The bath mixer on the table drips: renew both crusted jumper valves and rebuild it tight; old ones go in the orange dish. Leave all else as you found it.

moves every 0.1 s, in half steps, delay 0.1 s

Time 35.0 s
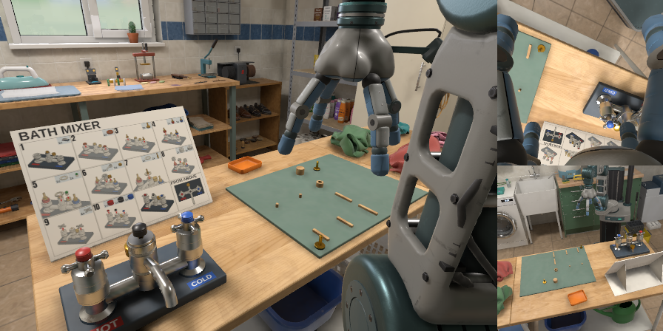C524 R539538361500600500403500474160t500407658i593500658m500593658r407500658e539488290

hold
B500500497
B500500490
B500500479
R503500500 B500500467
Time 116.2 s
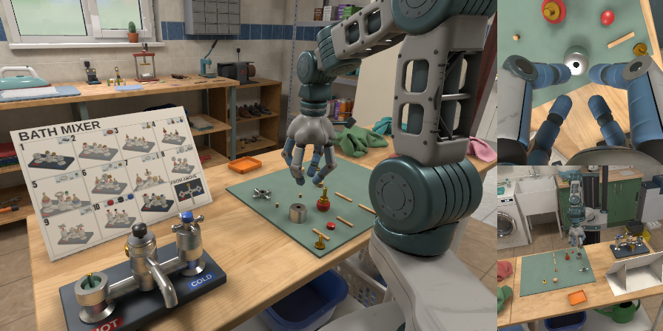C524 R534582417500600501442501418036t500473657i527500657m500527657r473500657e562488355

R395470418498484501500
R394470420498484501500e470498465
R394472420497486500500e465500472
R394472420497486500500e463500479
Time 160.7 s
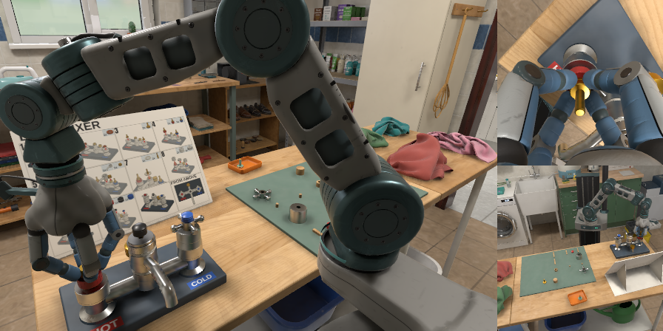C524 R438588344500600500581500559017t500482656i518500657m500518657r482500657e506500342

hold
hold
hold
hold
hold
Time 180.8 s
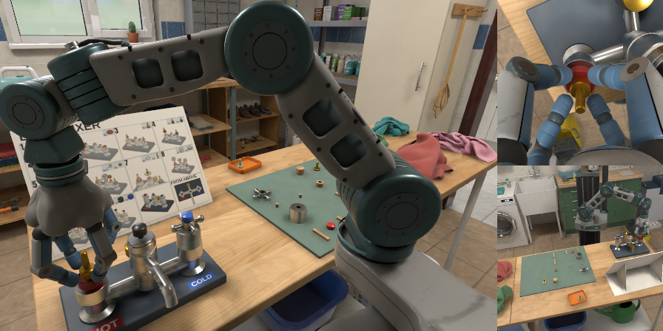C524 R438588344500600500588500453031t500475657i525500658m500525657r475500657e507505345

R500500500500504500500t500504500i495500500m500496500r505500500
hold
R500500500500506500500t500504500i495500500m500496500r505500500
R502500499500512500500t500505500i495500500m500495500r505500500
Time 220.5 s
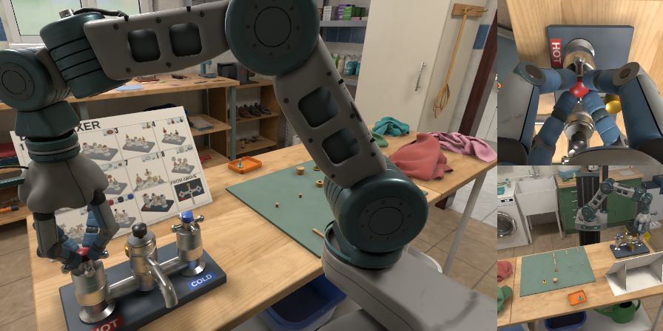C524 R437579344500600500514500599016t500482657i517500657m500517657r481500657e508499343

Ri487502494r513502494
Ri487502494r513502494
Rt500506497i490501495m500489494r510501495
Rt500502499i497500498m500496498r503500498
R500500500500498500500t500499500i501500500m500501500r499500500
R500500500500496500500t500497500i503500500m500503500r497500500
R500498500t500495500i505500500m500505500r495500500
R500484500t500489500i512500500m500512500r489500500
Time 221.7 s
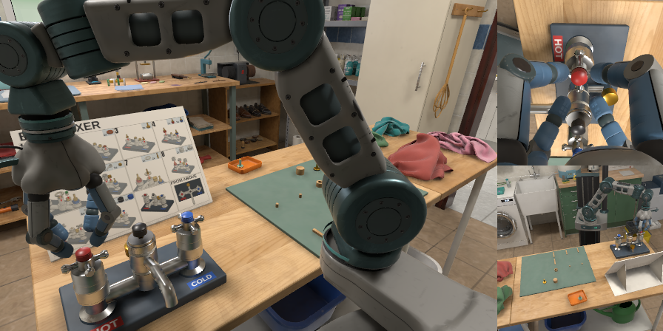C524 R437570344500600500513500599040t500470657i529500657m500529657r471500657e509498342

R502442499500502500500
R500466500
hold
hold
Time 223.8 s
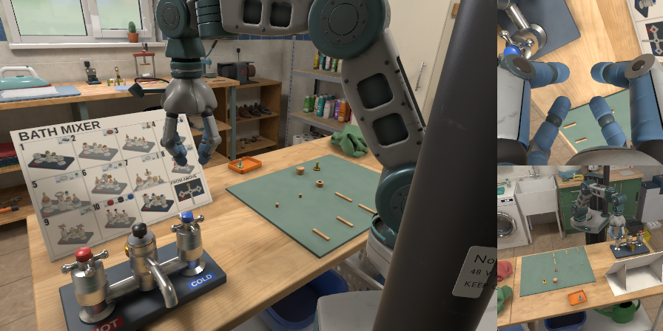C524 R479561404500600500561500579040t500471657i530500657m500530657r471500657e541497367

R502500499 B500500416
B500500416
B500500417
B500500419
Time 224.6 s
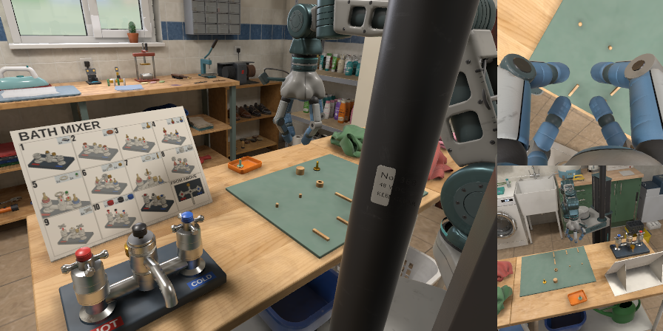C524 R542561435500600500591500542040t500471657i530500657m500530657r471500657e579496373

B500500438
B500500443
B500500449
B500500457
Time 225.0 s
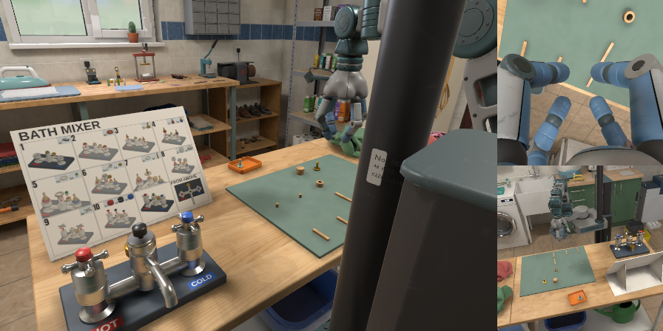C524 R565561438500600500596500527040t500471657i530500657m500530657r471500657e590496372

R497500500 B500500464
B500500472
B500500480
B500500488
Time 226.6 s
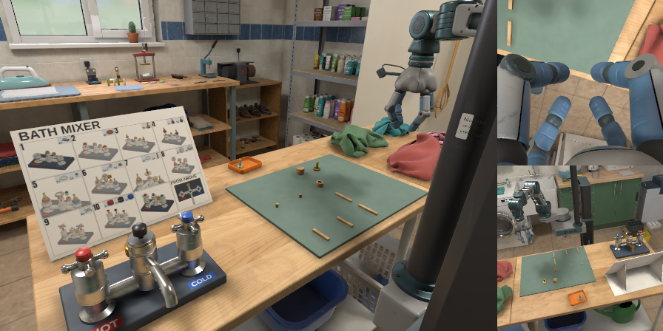C524 R623561469500600500599500516040t500471657i530500657m500530657r471500657e642497399

B542500500
B531500500
B519500500
B507500501
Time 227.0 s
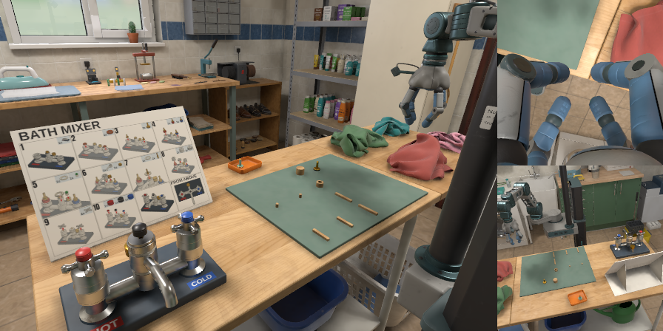C524 R635561477500600500599500516040t500471657i530500657m500530657r471500657e654497407

B501500505
B499500512
B499500521
B500500529
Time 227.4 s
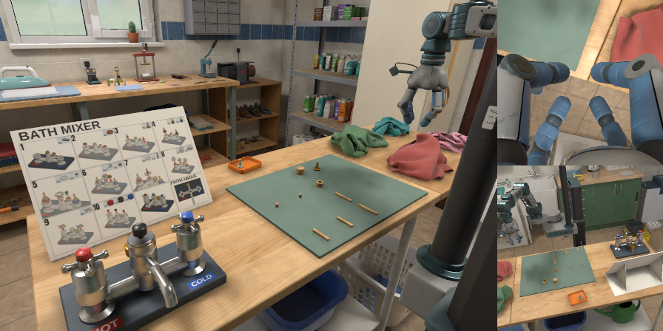C524 R632561477500600500598500518040t500471657i530500657m500530657r471500657e653496408

R497498500500498500500 B500500536
B500500543
B500500549
R499500498 B500500555
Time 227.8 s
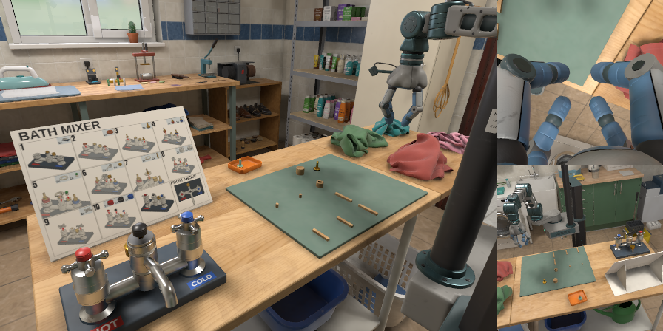C524 R615561477500600500595500530040t500471657i530500657m500530657r471500657e645497410

B500500560
R499500498 B500500565
B500500570
B500500574
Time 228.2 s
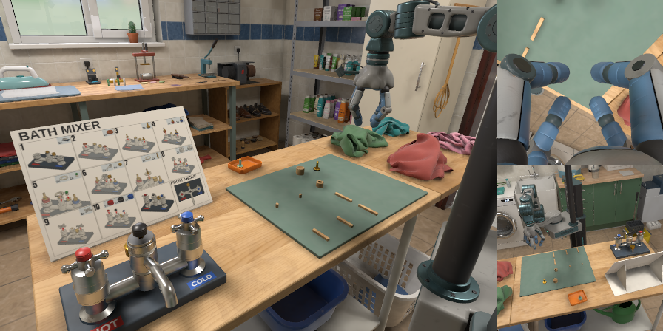C524 R584561470500600500587500550040t500471657i530500657m500530657r471500657e627497412

B500500578
B500501581
R499500498 B500501583
B500501583
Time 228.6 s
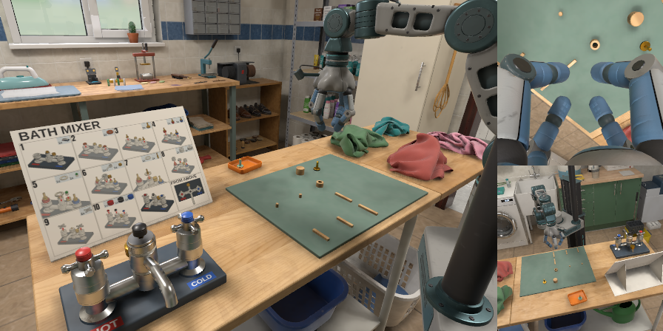C524 R552561456500600500572500569040t500471657i530500657m500530657r471500657e607497409

B500501584
B500501584
B500501583
B500501581
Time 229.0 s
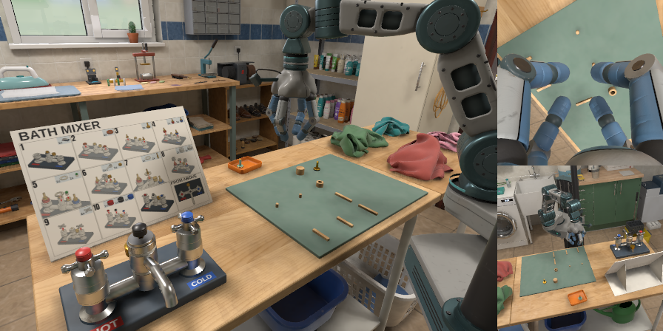C524 R527561436500600500555500583040t500471657i530500657m500530657r471500657e593497404

B499501579
B499501575
R500498500 B500501572
B500501567
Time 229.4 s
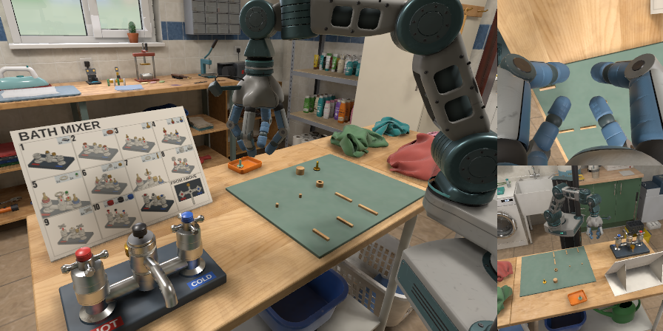C524 R503561406500600500532500595040t500471657i530500657m500530657r471500657e574497391

B500501562
R501500502 B500501556
B499501551
B499501543
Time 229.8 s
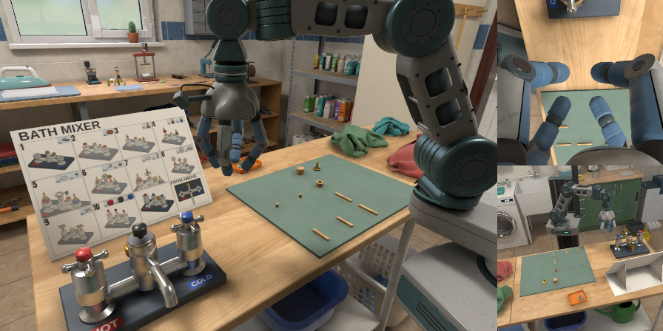C524 R492561384500600500515500599040t500471657i530500657m500530657r471500657e564497381

B500501537
R501500502 B500501530
B499501522
R501498502 B499501514
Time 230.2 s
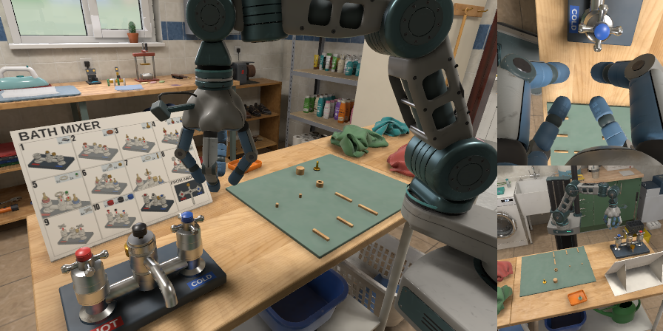C524 R488561372500600500506500600040t500471657i530500657m500530657r471500657e561497376

R503498503 B500501507
hold
hold
hold
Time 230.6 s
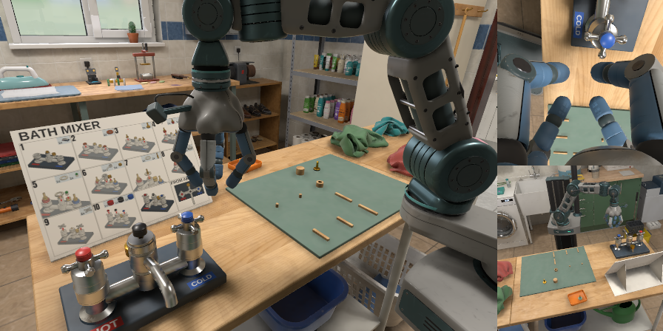C524 R488560370500600500504500600040t500471657i530500657m500530657r471500657e560496374

hold
R485504505500502500500t500502500i498500500m500498500r502500500 B500500500
R470508508500506500500i497500499m500496499r503500499
R451514511500510500500t500505498i492500497m500492497r508500497
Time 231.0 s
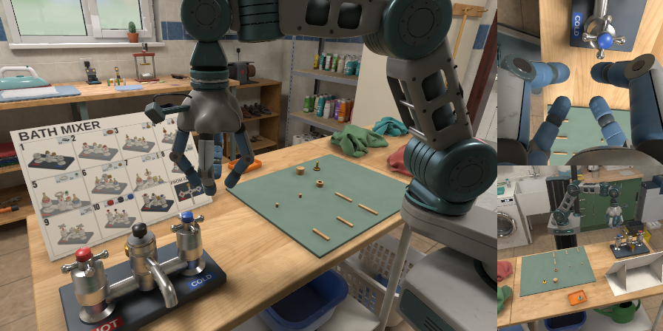C524 R486561370500600500505500600038t500471657i529500657m500529657r471500657e559497374

R441516511500512500500t500501499i498500499m500498499r502500499
R444516511500512500500t500504499i494500498m500494498r506500498
R455514509501510502500t500499501i501500501m500501501r498500501
R477508504t500502499i496500499m500496499r504500499
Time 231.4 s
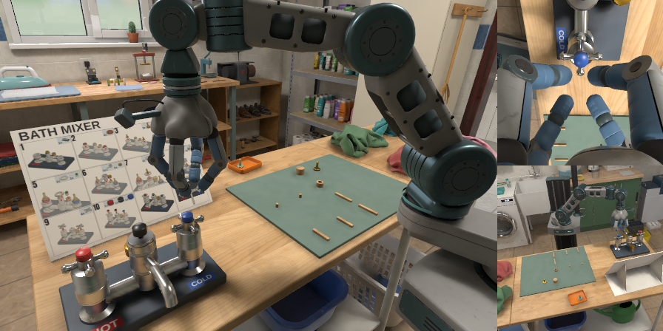C524 R475564372501600500513500599029t500475656i524500655m500523655r476500655e548503373

Rt500497501i504500502m500505502r496500502
R500498500m500504502
hold
Rt500499501
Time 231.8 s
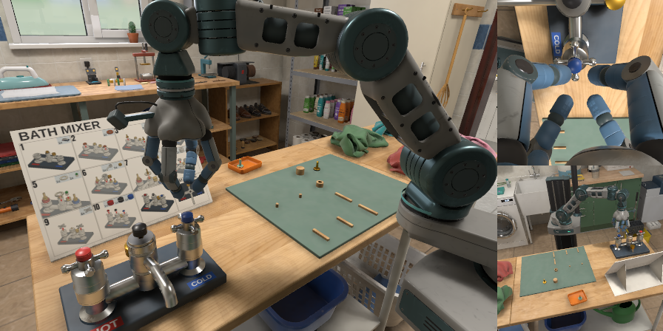C524 R473565373500600500515500599035t500473657i526500657m500527657r474500657e545504372

R500512497
R502530493
R503548492
R503560492
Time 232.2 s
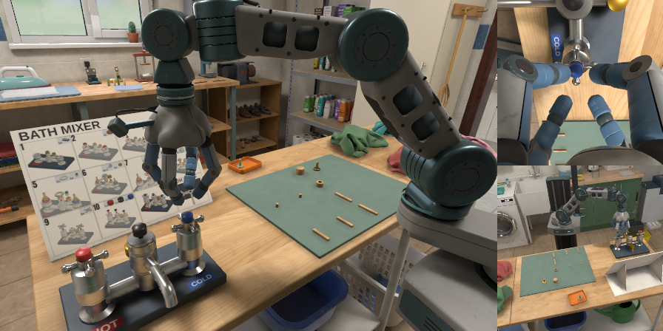C524 R473569372500600501515500599036t500472658i527500657m500527658r473500657e545505372

R503558495
R502546499
R500526500
R500510500
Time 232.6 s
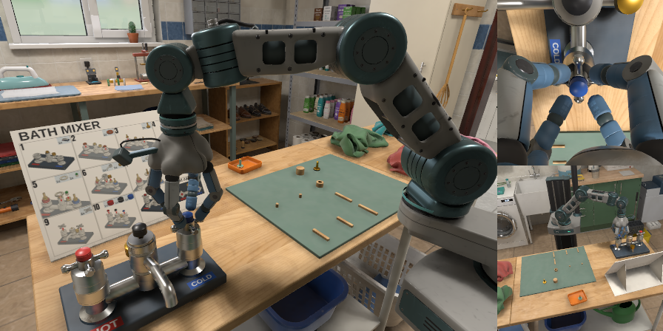C524 R473579371500600501515499599036t500472658i527500657m500527658r473500657e545506372

hold
hold
Rt500505500i496500500m500495500r504500500
hold
Rt500505500i496500500m500495500
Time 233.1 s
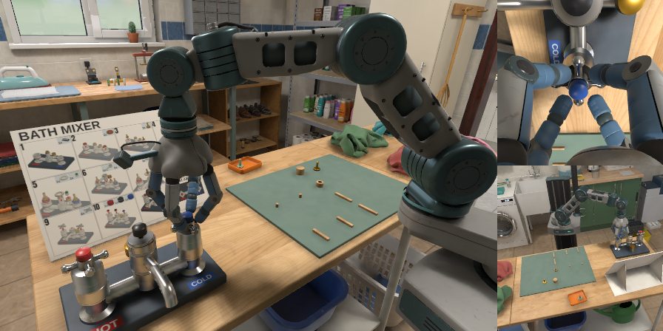C524 R473580371499600500515500599032t500475658i526500657m500525658r474500657e545506372

Rt500505500i496500500m500495500r504500500
Rt500505500i496500500m500495500r504500500
Rt500505500i496500500m500495500r504500500
Rt500506500i496500500m500494500r501500500
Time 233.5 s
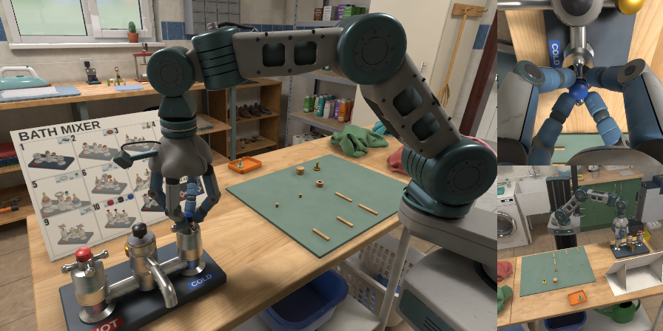C524 R473580371500600500515500599019t500481658i521500657m500519658r479500657e545506372

Rt500500499i496500500m500499499r499500500
Ri496500500
Ri496500500m500500499
Ri495500500
Rt500504499i496500498m500494498r506500498
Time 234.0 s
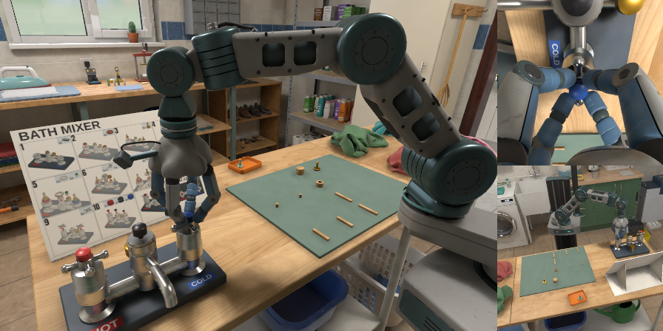C524 R473580371499600500515500599018t500481657i516500658m500518658r478500657e545506372

Rt500508497i490500494m500487494r512500495
Rt500510495i487500492m500484492r515500493
Rt500511495i484500491m500483491r516500492
Rt500511495i484500491m500483491r517500492
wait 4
R503498500
hold
hold
R503478500t500513493i481500488m500479488r520500489
R504462502t500515492i478500486m500477486r522500487
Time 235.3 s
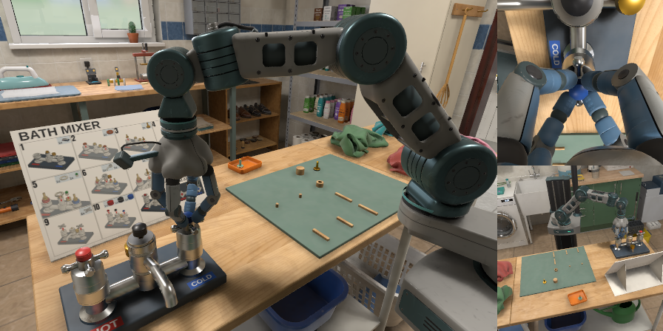C524 R473579371500600500515500599016t500482657i515500657m500517657r480500657e545506372

R518454511t500513493i481500488m500479488r520500489
R535466525t500510495i485500492m500483491r516500492
R560484548
R585502564
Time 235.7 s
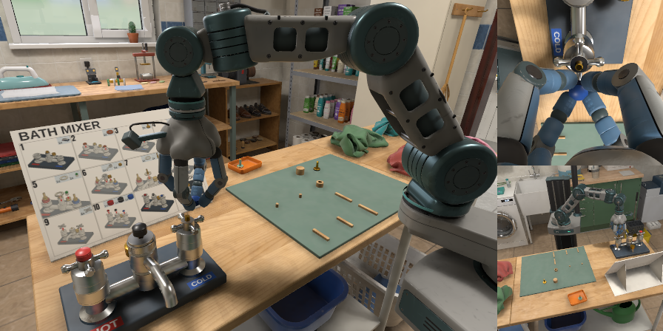C524 R478572374499600501515500599015t500482657i515500656m500517657r480500657e549503374

R599516575
R606520580499500498500t500512494i482500490m500481489r519500490
R607522582t500513493i480500488m500478488r521500488
R607522582t500515492i478500486m500476486r523500486e590482544
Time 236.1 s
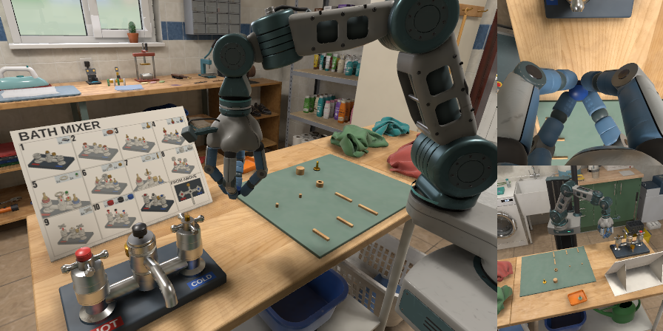C524 R498576390499600500515500599015t500482657i515500656m500517657r480500657e567495382

R607522582
R609522583r523500487
R609522580t500513494i480500489m500478488r521500489
R608524579t500515493i478500487m500476486r523500487
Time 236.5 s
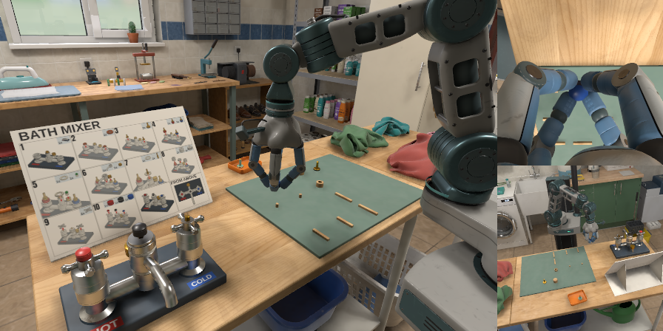C524 R524581409499600500515500599015t500483656i515500656m500517657r480500657e590491391

R607524582
R607524582t500515492
R602532578
R594546572
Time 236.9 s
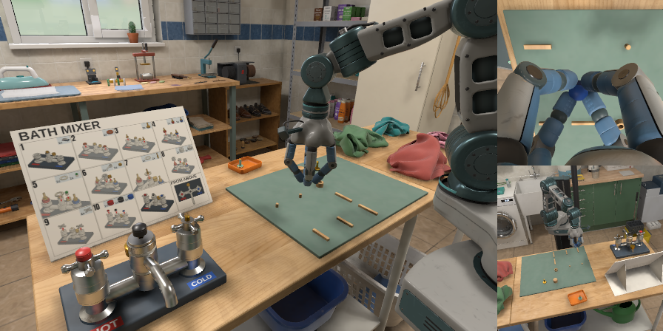C524 R546587426499600500515500599015t500483657i515500656m500517657r480500657e603490395

R568570552
R543588532
R519590513
R507578505
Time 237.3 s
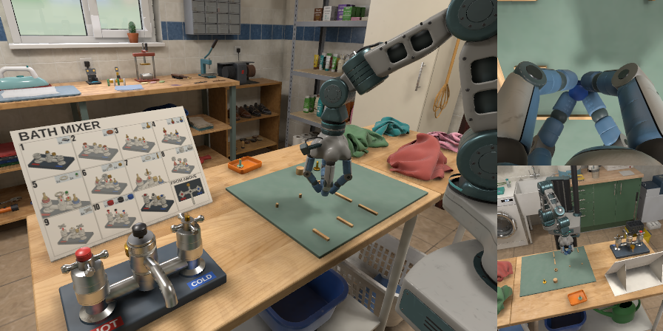C524 R556603434500600500515500599015t500483657i515500656m500517657r480500657e602492402

R500558500
R499540498
R499520498
Rt500512493i481500489m500479488r520500489
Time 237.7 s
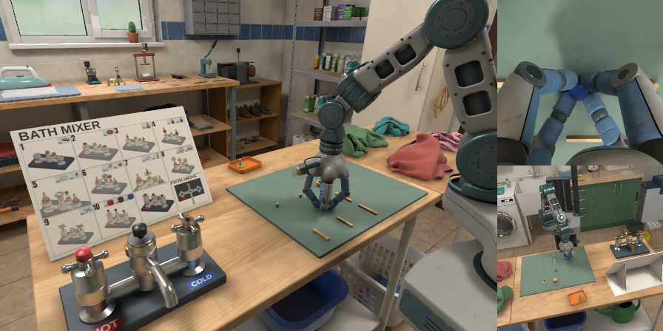C524 R556612434500600500515500599015t500483657i515500656m500517657r480500657e597495405

Rt500510495i485500492m500483491r516500492
hold
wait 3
R498500501
hold
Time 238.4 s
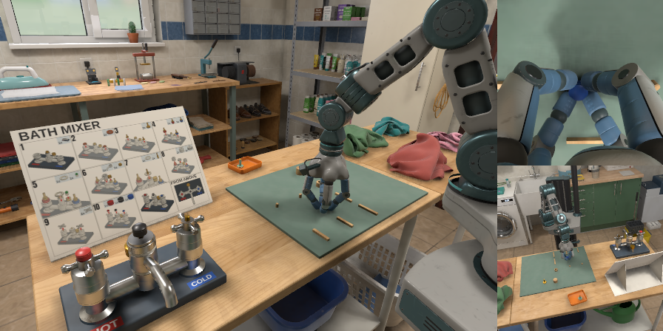C524 R556612434500600500515500599016t500482656i515500656m500517657r480500657e597495405

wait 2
R500500500500498500500t500505498i492500496m500491496r508500496
R500500500500496500500t500501500i501500500m500499500r501500500
R500500500500496500500t500498500i502500500m500502500r498500500
R500496500t500496500i504500500m500504500r496500500
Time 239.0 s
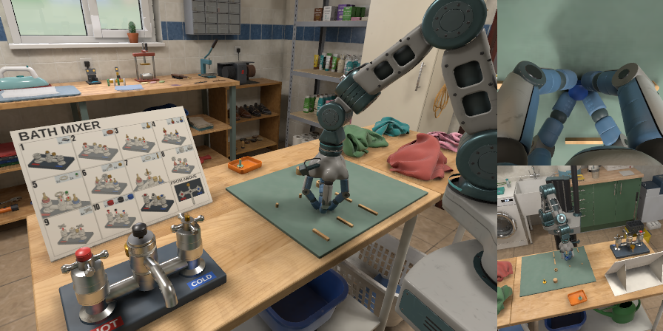C524 R556612434500600500513500599017t500482657i516500657m500518657r479500657e597495405

R500480500t500489500i513500500m500512500r489500500
R499458498t500488500i514500500m500513500r489500500
R497428497500502500500t500492500i511500500m500509500r494500500
R489404491
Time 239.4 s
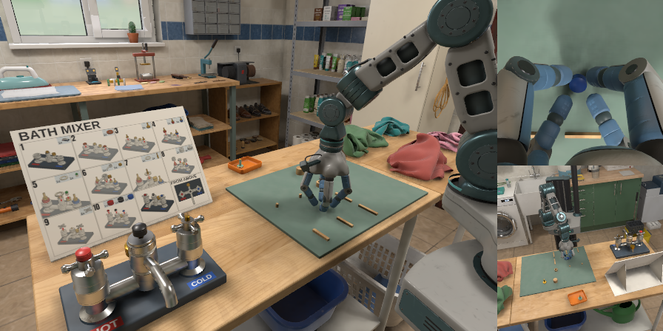C524 R556606433500600500513500599039t500471657i528500657m500529658r469500657e601492402

R469400476500504500500r501500500
R445412458e508492472
R417438437i500500501
R399462423
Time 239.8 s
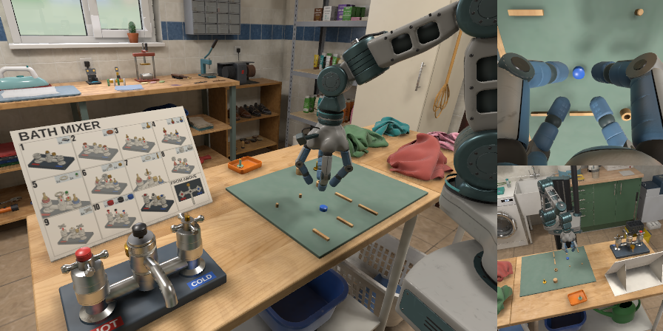C524 R548587427499600501515499599042t500469657i531500657m500531657r469500657e604490395

R388474417
R387478415
R391476417
R393476415
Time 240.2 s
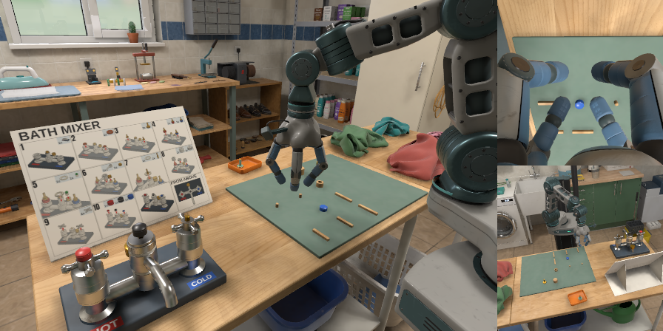C524 R526581410500600501515499599042t500469657i531500658m500531657r470500657e588491391

R390476415
R390478415
R391478417
R391476417
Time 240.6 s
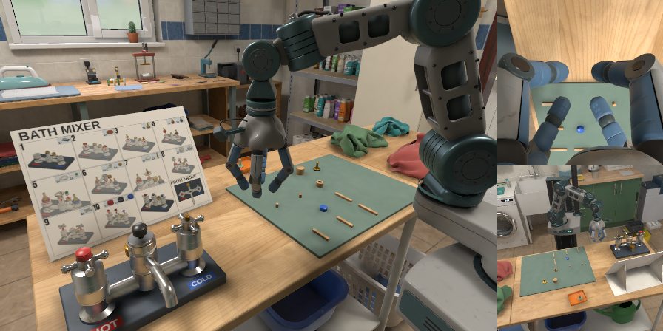C524 R503577393500600500515500599042t500469657i531500658m500531657r470500657e570495384

R395478418
R399482423
R414492434
R432506448
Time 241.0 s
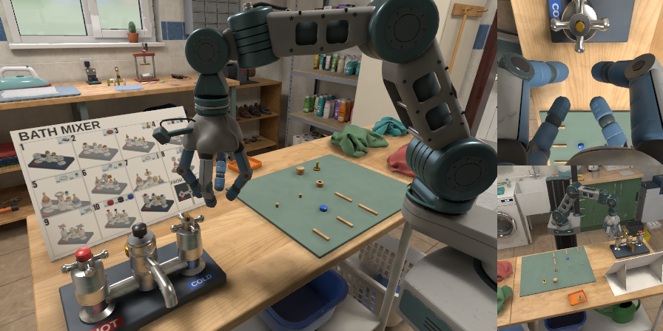C524 R481572377500600500515500599042t500469657i531500658m500531657r470500657e551501375

R458530470
R481550487e480522499
R495552497
R500540500
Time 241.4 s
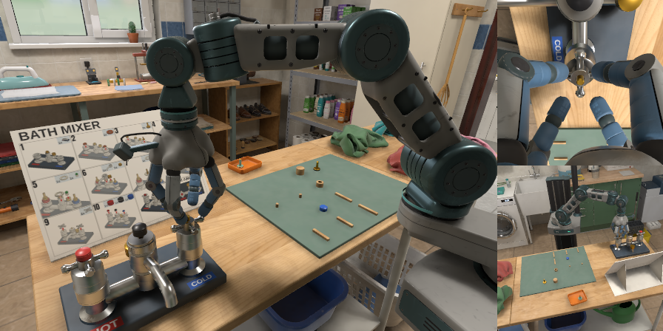C524 R474578371500600500515500599042t500469657i531500658m500531657r470500657e545505372

R502522499
hold
R501500502
hold
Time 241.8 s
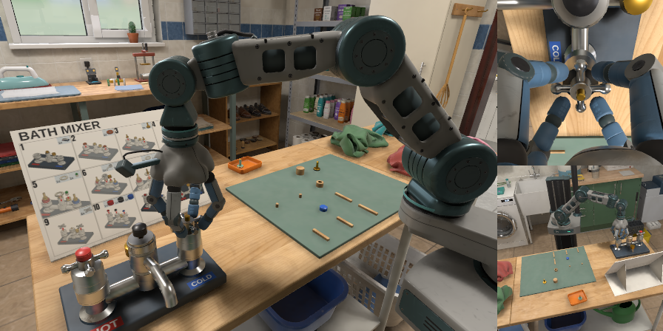C524 R474583371500600500515500599042t500469657i531500658m500531657r470500657e545507373

hold
Rt500504500i494500500m500495500r504500500
hold
Rm500495500r504500500
Rt500504500i494500499m500495500r504500500
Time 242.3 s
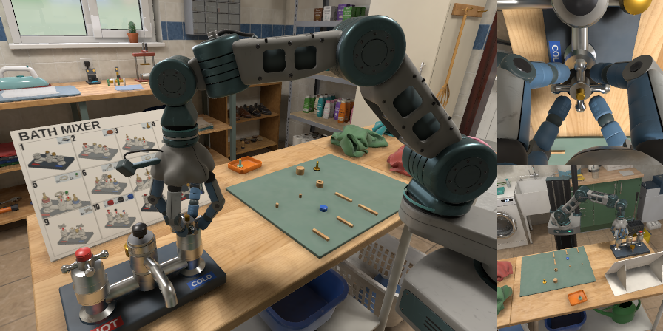C524 R474583371500600500515500599037t500472657i527500658m500528657r472500657e545507373

Rt500504500i494500500m500495500r504500500
Rm500495500r504500500
Rt500504500i495500500m500495500r504500500
Rt500504500i499500500m500495500r504500500
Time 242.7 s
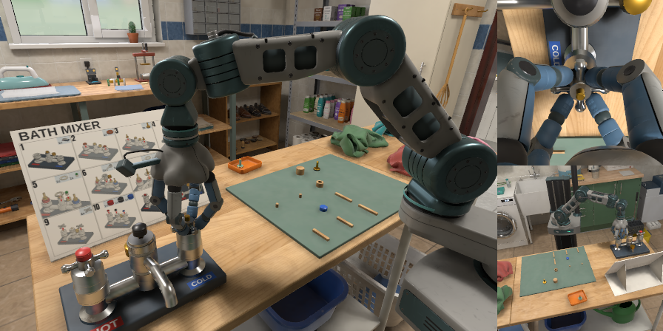C524 R474583371500600500515500599027t500476657i521500658m500522657r476500657e545507373

Rm500495500r504500501
Rt500504500m500500499r505500500
Rt500502499i494500497m500495497r504500498
Rt500506497i487500494m500488494r510500494
Rt500507496i484500493m500485493r512500493
